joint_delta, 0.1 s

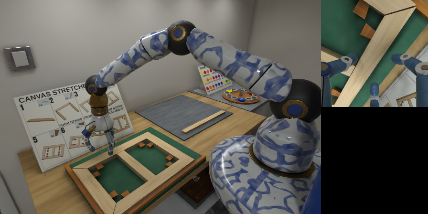R joints -15 60 26 69 -26 55 42, 574 291 868, 1 3 -100, 100 3 1, 71, tips 0 -44 147, 38 22 147, -38 22 146. Torso joints 571. Base. Camera -52 533 1325, 69 -59 -42, -66 -75 -2

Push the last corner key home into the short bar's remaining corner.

R494519492496494484502499t500501500i499500500m500500500 B500500500
